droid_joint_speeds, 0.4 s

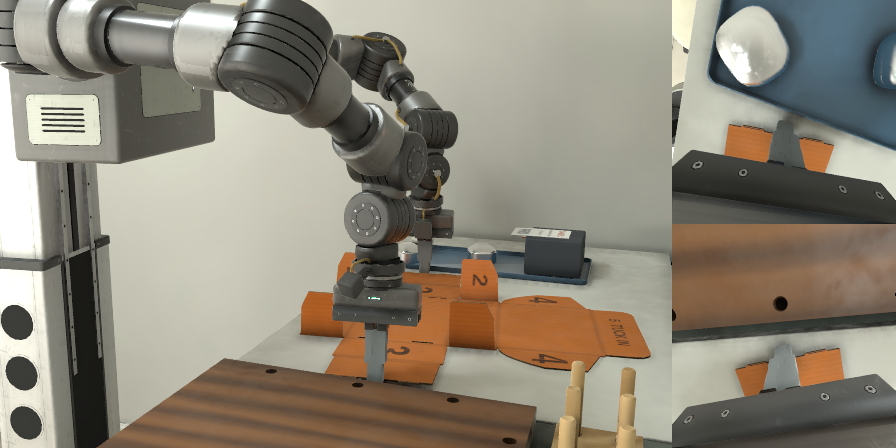R joints 87 21 -121 91 -63 -6 70, 513 -225 16, 0 -11 -99, -100 0 0, 0. L joints 87 36 -122 92 -62 -7 56, 510 343 14, -1 11 -99, 100 0 -1, 0. Torso joints 776. Base. Camera 679 -1144 410, -23 95 -20, 97 23 0

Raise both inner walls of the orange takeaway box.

[-0.03, -0.06, 0.02, -0.05, -0.01, 0.01, 0.02, 1.00, -0.03, -0.05, 0.02, -0.01, -0.01, -0.01, 0.04, 1.00, 0.000, 0.000, 0.000, 0.000]
